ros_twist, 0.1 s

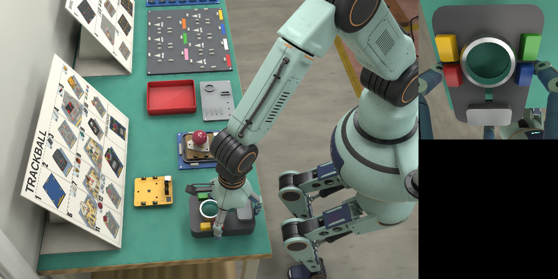R 354 285 46, -1 -1 -100, -40 -92 1, 114, tips 0 -65 148, 58 32 147, -54 33 148. Base. Camera 385 809 972, 3 -63 -78, -100 -5 1

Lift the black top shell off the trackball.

twist: {linear: {x: -0.003, y: 0.000, z: -0.055}, angular: {x: 0.00, y: 0.00, z: 0.00}}
gripper: {position: 0.099}
thumb: {thumb_x: 0.000, thumb_y: 0.000, thumb_z: 0.000}
index: {index_x: 0.000, index_y: 0.000, index_z: 0.000}
middle: {middle_x: 0.000, middle_y: 0.000, middle_z: 0.000}
cmd_vel: {linear: {x: 0.000, y: 0.000}, angular: {z: 0.00}}
